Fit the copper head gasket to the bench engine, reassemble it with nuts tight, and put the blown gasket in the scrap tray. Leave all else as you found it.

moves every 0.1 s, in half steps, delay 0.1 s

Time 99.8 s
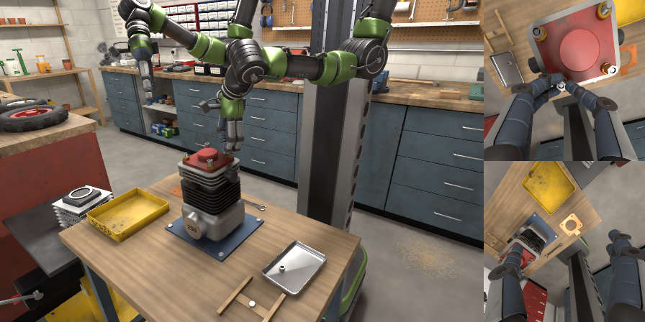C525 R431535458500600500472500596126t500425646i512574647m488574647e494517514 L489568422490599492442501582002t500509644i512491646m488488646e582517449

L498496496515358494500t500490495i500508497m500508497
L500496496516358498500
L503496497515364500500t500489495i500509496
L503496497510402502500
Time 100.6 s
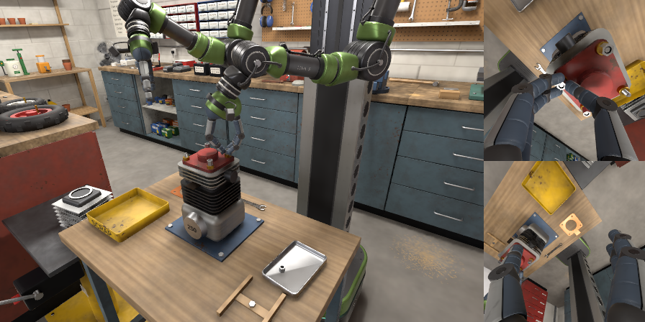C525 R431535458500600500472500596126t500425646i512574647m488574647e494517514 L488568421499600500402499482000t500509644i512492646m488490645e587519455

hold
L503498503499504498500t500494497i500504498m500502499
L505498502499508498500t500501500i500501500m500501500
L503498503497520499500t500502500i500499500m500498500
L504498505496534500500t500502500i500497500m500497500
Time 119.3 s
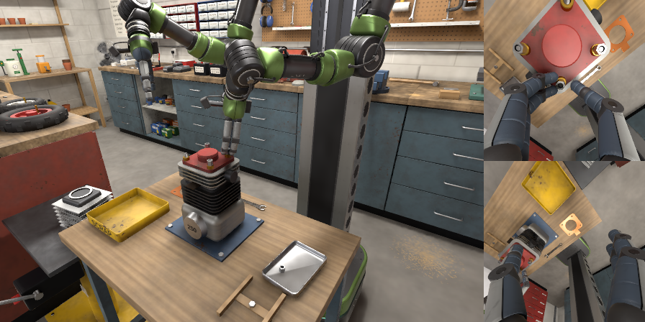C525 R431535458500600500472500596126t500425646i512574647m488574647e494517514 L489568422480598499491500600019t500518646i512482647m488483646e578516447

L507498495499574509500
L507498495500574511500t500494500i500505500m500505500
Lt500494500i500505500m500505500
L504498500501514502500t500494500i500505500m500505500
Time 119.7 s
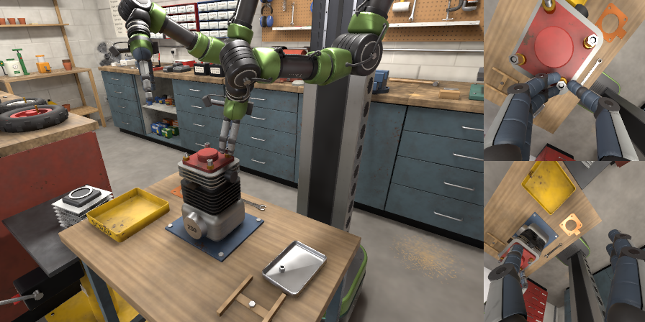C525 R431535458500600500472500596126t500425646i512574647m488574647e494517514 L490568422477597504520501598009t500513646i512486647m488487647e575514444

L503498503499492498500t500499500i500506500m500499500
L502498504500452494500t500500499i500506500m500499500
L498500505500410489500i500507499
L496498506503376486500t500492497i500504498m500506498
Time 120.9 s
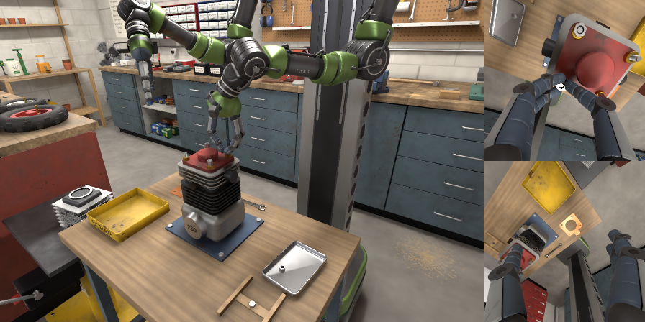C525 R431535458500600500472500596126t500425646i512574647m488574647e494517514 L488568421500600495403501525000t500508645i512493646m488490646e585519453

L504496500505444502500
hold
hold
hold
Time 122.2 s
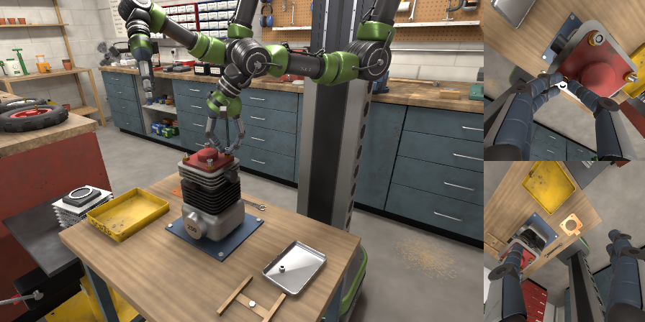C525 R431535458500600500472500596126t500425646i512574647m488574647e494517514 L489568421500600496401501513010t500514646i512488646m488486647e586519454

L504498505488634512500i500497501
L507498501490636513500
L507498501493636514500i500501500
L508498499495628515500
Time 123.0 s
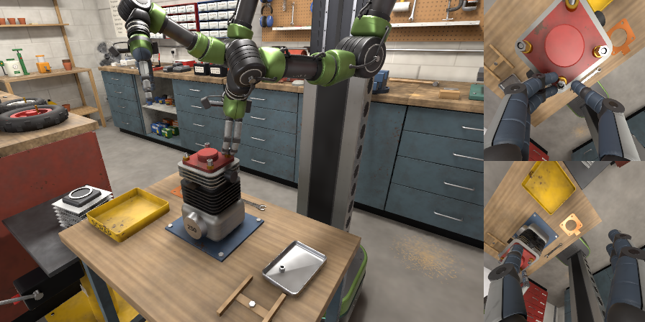C525 R431535458500600500472500596126t500425646i512574647m488574647e494517514 L489568422480598498489500599020t500519646i512482647m488483647e579516447

hold
hold
L503500497498540505500t500495500i500505500m500505500
L504500494499574509500
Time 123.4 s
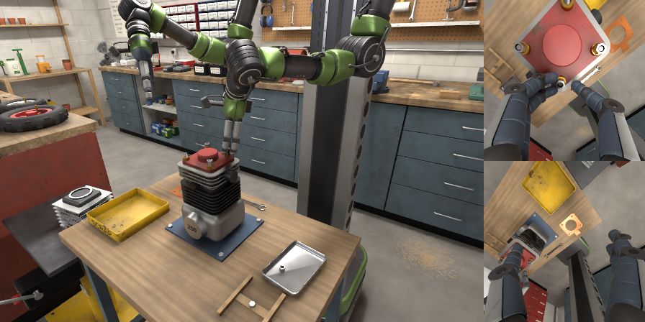C525 R431535458500600500472500596126t500425646i512574647m488574647e494517514 L490568422480598498491500600020t500519646i512482647m488483647e579516447

L505498496499574509500t500494500i500505500m500505500
Lt500494500i500505500m500505500
Lt500494500i500505500m500505500
L503498503501494497500t500494500i500506500m500499500
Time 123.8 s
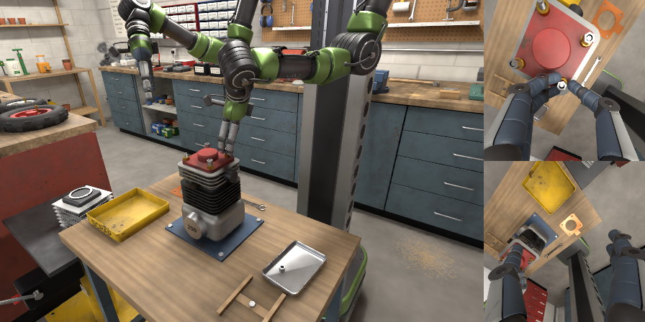C525 R431535458500600500472500596126t500425646i512574647m488574647e494517514 L490568422477597505525501597008t500512646i512487647m488488647e574513444

L502498504500452494500t500500499i500506499m500499499
L498498505500408489500t500498499i500504499m500502499
L498498505501376487500t500493497i500504498m500508498
L497496503505362485500t500487495i500506497m500512496
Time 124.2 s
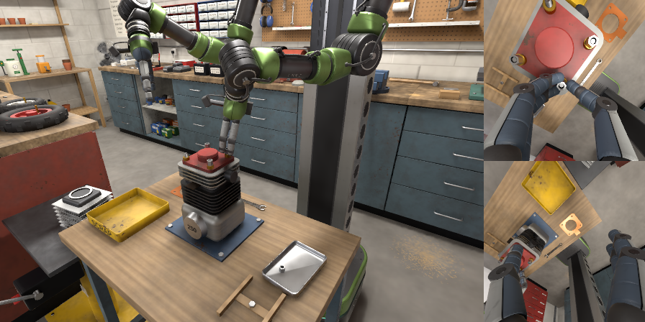C525 R431535458500600500472500596126t500425646i512574647m488574647e494517514 L489568422479598501506501600005t500511646i512492647m488487647e576515445

L496496502507358486500t500484493i500509496m500514495
L497496499510356487500
L497496499511356491500
L498496496515356494500
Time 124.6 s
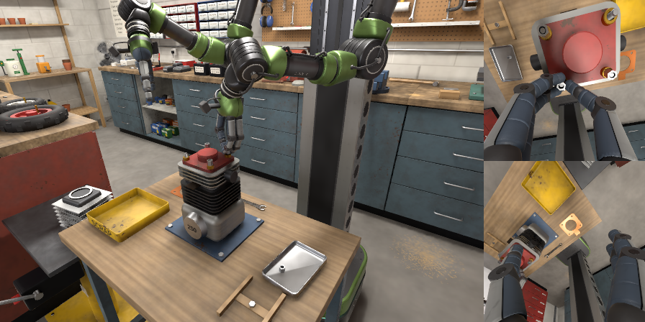C525 R431535458500600500472500596126t500425646i512574647m488574647e494517514 L489568422492599491435501576000t500509645i512493646m488490647e583518450

L501496497516356498500
L503496497515364500500
L504496498510402502500
L504496500505444502500
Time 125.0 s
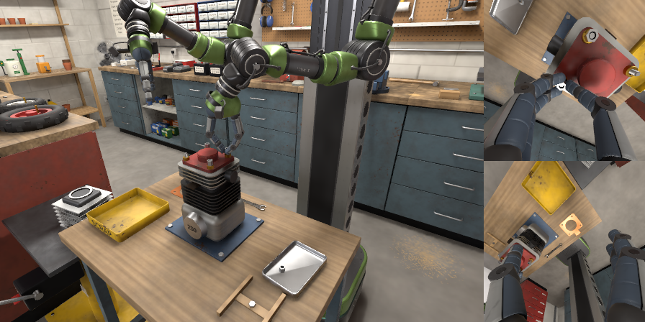C525 R431535458500600500472500596126t500425646i512574647m488574647e494517514 L488568421501600497400501506000t500509645i512493646m488490647e586519454

hold
hold
hold
hold
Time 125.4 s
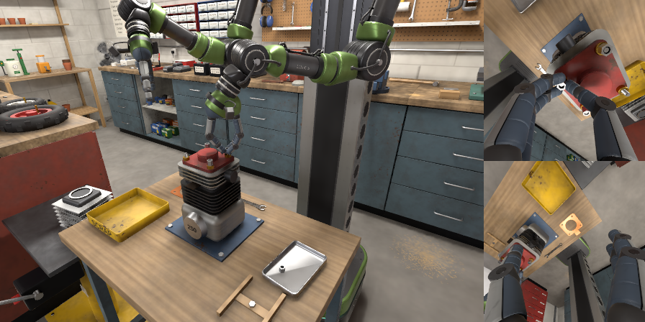C525 R431535458500600500472500596126t500425646i512574647m488574647e494517514 L488567421500600500402500482000t500509645i512493646m488490647e586519455

L503496503500504500500t500493497i500504498m500505498
L503498503498508501500t500501500i500501500m500501500
L503498503498518501500t500501500i500499500m500499500
L504498505496534500500t500502500i500497500m500497500
L502498506491566499500t500503500i500496500m500496500
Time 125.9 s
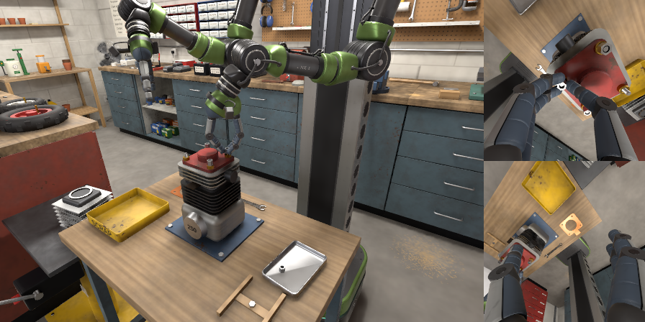C525 R431535458500600500472500596126t500425646i512574647m488574647e494517514 L488567421500600499401500485003t500511646i512492646m488490647e587519455

L503500507487598501500t500508499i500491500m500492499
L503500507486622504500t500508499i500491500m500495500
L505498507488632507500t500505500i500492500
L506498504489634509500t500501500i500497500m500499500
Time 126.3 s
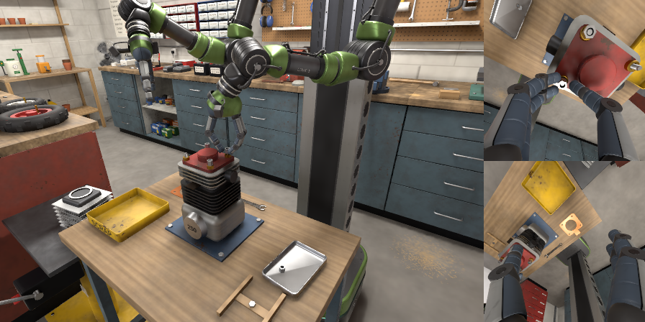C525 R431535458500600500472500596126t500425646i512574647m488574647e494517514 L489568422499600493405501530016t500518645i512485646m488483646e586519453

L507498501490634513500
L507498501491636515500i500501500
L509498501495628515500
L507496501498594512500i500501500
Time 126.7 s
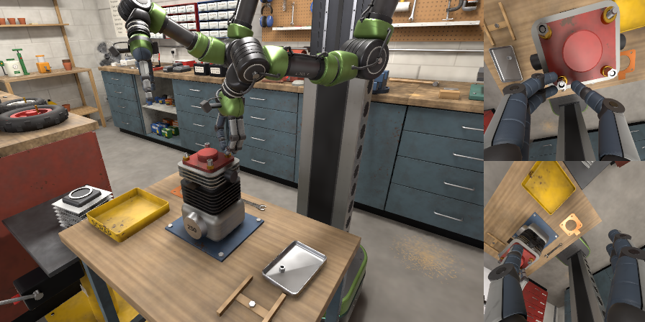C525 R431535458500600500472500596126t500425646i512574647m488574647e494517514 L489568422487599492451501587020t500519645i512481646m488483647e582518450

L504498500500552506500
hold
hold
hold
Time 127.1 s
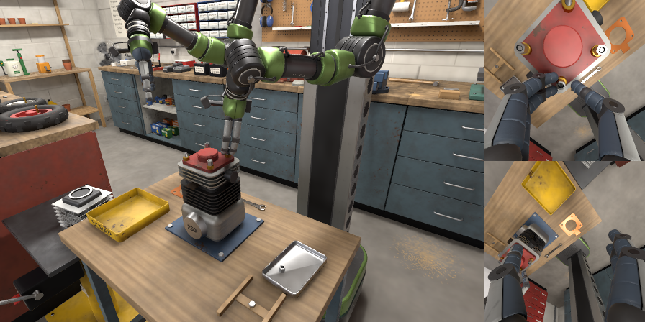C525 R431535458500600500472500596126t500425646i512574647m488574647e494517514 L489568422480598498491500600019t500519645i512482646m488483647e579516447

hold
L506498498500540504500t500495500i500504500m500505500
L507498495499574509500
L507498495501574508500t500495500i500505500m500505500
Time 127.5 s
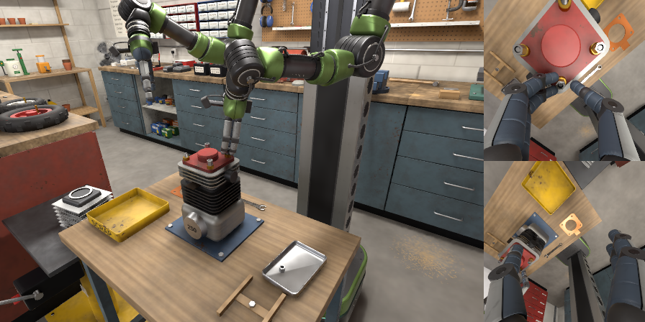C525 R431535458500600500472500596126t500425646i512574647m488574647e494517514 L490568422479598500500500600015t500516645i512484646m488485647e578516446

Lt500495500i500505500m500505500
L503498501501514502500t500495500i500505500m500505500
L503498503500492500500t500495500i500505500m500501500
L502498504498452494500t500498499i500502499m500502499
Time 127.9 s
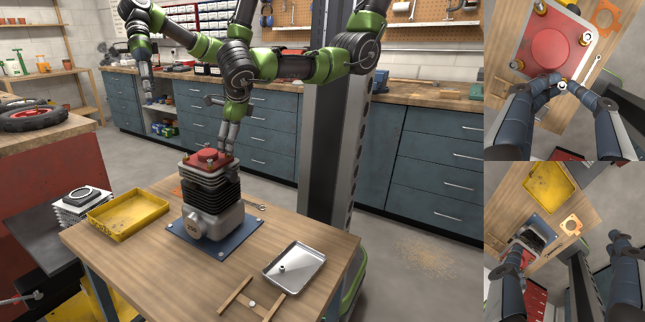C525 R431535458500600500472500596126t500425646i512574647m488574647e494517514 L490568422477597506526500597006t500511646i512488647m488489647e574513443

L498498505500410489500t500494497i500505498m500507497
L496498506500378485500t500489494i500508496m500511495
L495496504505362485500i500509496
L494496502507358486500t500489495i500507497m500510496
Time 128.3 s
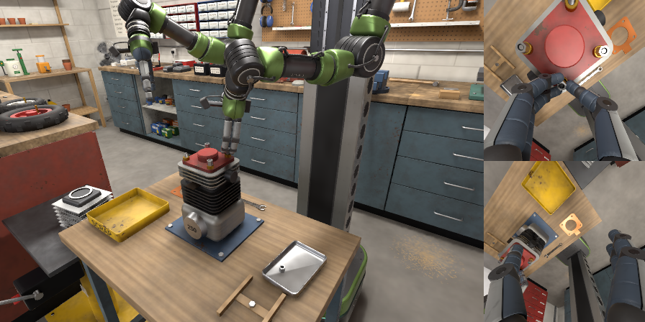C525 R431535458500600500472500596126t500425646i512574647m488574647e494517514 L489568422483598495478501598001t500509644i512491646m488490646e579516447

L496494500511356489500t500489495m500511496
L497494499511358491500
L498494496513358495500i500507497
L500494496514358498500
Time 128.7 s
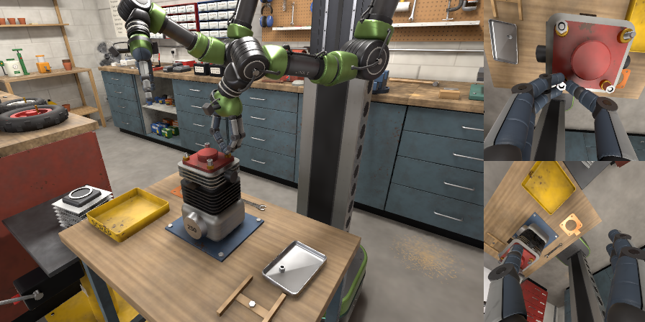C525 R431535458500600500472500596126t500425646i512574647m488574647e494517514 L488568422497600492415501553001t500509644i512492645m488491646e584518452

L502494495515364500500
L503494497512402502500
L504496498505444502500
hold
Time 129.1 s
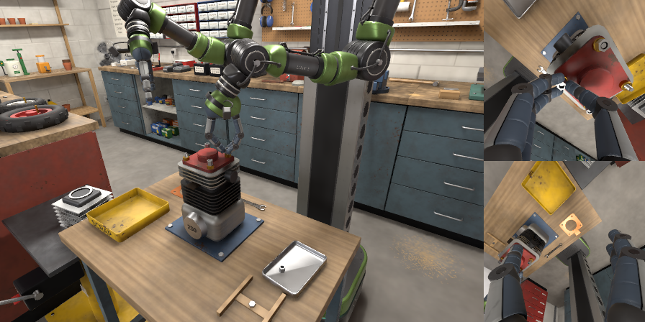C525 R431535458500600500472500596126t500425646i512574647m488574647e494517514 L488567421501600500401500487000t500509644i512492645m488491646e586519454

hold
hold
hold
L503496503500504500500t500494498i500503499m500505498
L503498503500508500500t500501500i500501500m500501500
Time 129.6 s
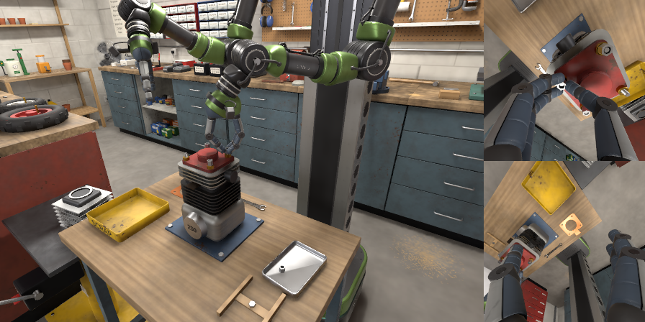C525 R431535458500600500472500596126t500425646i512574647m488574647e494517514 L488567421500600500402500481000t500509644i512492645m488491646e587519455

L503498503498518501500t500501500i500499500m500498500
L503498503496534500500t500502500i500497500m500497500
L504498505491566499500t500503500i500496500m500496500
L503498507487598501500t500506500i500493500m500493500
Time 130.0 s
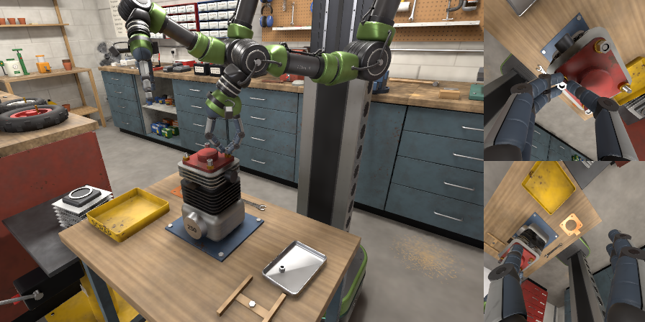C525 R431535458500600500472500596126t500425646i512574647m488574647e494517514 L488567421500600499401500490004t500511645i512490646m488490646e587519455

L503500507486622504500t500507500i500493500
L504500505485632506500t500504500i500494500
L506498504487634510500i500498501
L507498501490636513500
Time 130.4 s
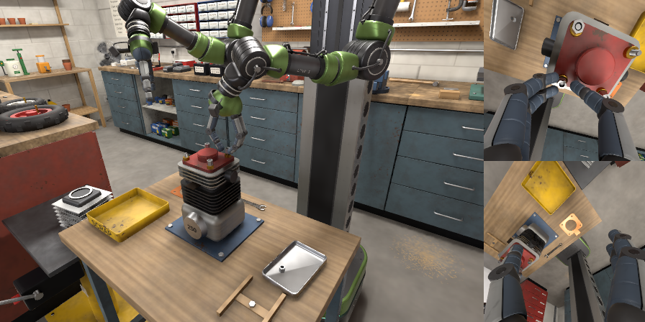C525 R431535458500600500472500596126t500425646i512574647m488574647e494517514 L489568422497600492412501548018t500518645i512483646m488483646e585519453

L509498501493636514500
L509498501495628515500
L507498501498594512500t500501500
hold
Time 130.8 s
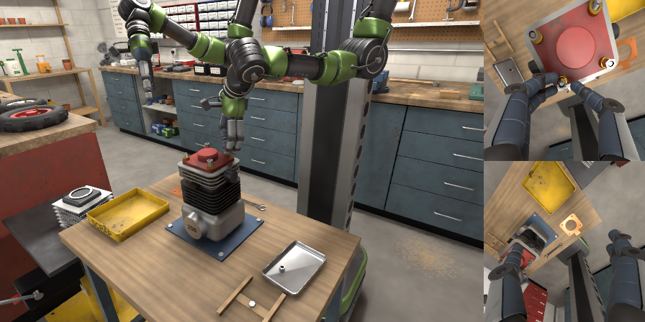C525 R431535458500600500472500596126t500425646i512574647m488574647e494517514 L489568422484598494469501595018t500518645i512482647m488483647e581517449

hold
L503498501
hold
hold
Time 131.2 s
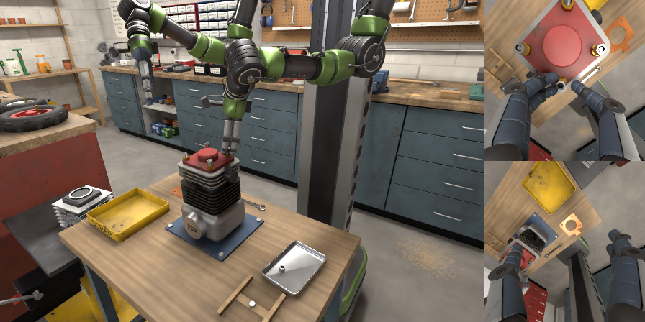C525 R431535458500600500472500596126t500425646i512574647m488574647e494517514 L490567422480598498491500600019t500519645i512482647m488483647e579516447

L504498498500540504500t500496500i500505500m500505500
L507500495499574509500
L507498495501574508500t500496500i500505500m500505500
Lt500496501i500506500m500505500
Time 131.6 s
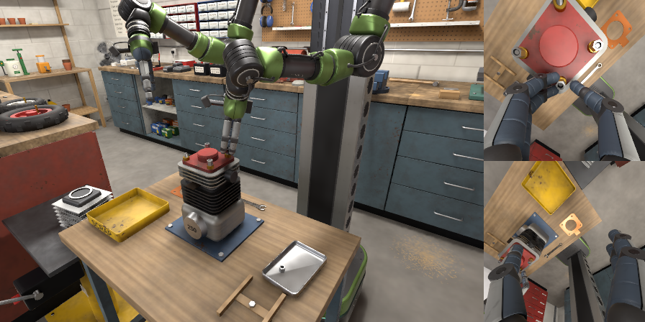C525 R431535458500600500472500596126t500425646i512574647m488574647e494517514 L490567422478598501507501600014t500516645i512485647m488486647e577515445

Lt500496501i500501500m500505500
L503498503499492498500t500495500m500500499
L500498504498452494500t500494500m500499500
L499498507498408490500t500496500
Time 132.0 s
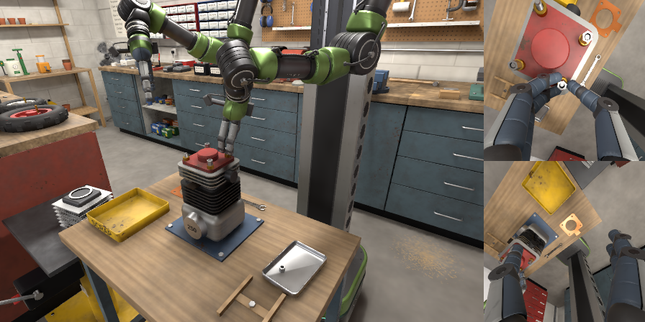C525 R431535458500600500472500596126t500425646i512574647m488574647e494517514 L490567422477597506525500597006t500512646i512488647m488489647e574513444

L496498506501376487500t500495498i500506498m500507498
L495496504505362485500t500491495i500510496m500512496
L494496500507360486500t500487493i500513495m500514495
L496496500511358489500i500510496m500512495
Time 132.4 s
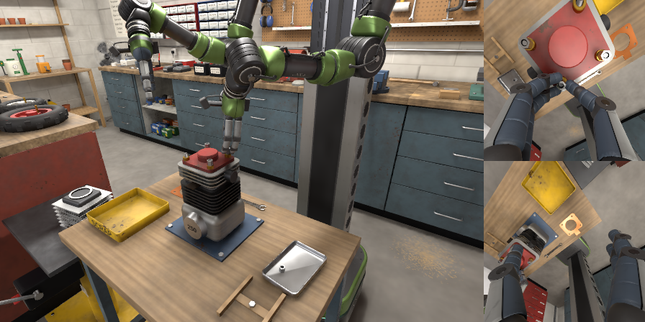C525 R431535458500600500472500596126t500425646i512574647m488574647e494517514 L489567422485599494468501595002t500509645i512489646m488489647e580517448

L497496497511358491500m500512495
L498496496513358495500t500488494
L500496496516358498500
L502496495515364500500i500508497
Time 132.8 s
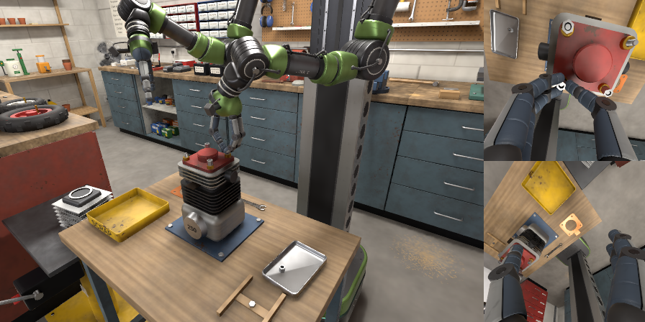C525 R431535458500600500472500596126t500425646i512574647m488574647e494517514 L488567422498600493410501544000t500508645i512491646m488491646e585519452

L503494497512402502500
L504496498505444502500
hold
hold
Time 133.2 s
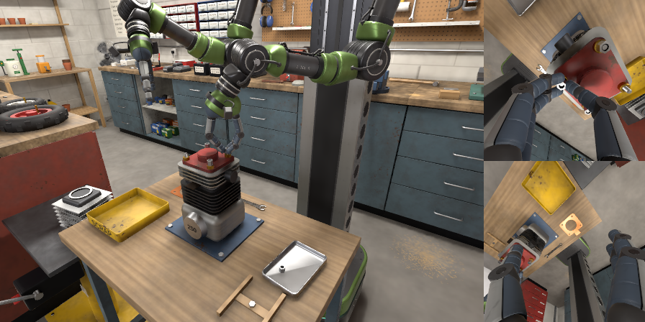C525 R431535458500600500472500596126t500425646i512574647m488574647e494517514 L488567421500600500401500484000t500509645i512492646m488491646e586519455

hold
hold
L505496502500504500500t500493497i500504499m500505498
L505498502500508500500t500501500i500501500m500501500
L503498503497518499500t500502500i500499500m500499500
